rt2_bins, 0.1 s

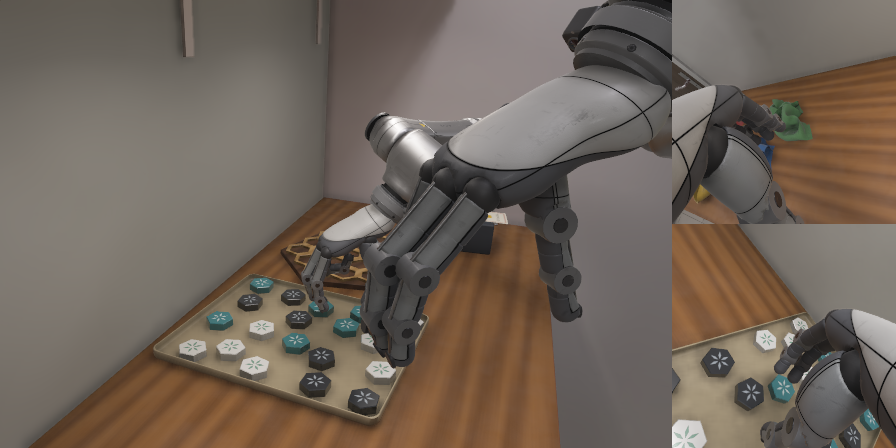R 531 -434 111, -1 0 -100, 98 -19 -1, 50, tips 13 18 134, 26 84 135, 6 84 135, -11 44 72. L 613 5 351, 0 0 -100, -100 0 0, 104, tips 9 10 133, 25 -112 135, 6 -113 135, -11 -113 131. Base. Camera 793 254 514, -31 -88 -36, -95 32 4

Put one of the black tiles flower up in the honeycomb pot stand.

0 132 127 119 128 128 127 133 128 128 128 128 128 128 128 128 128 128 128 128 128 128 128 128 128 128 0 128 128 128 128 128 128 128 128 128 128 128 128 128 128 128
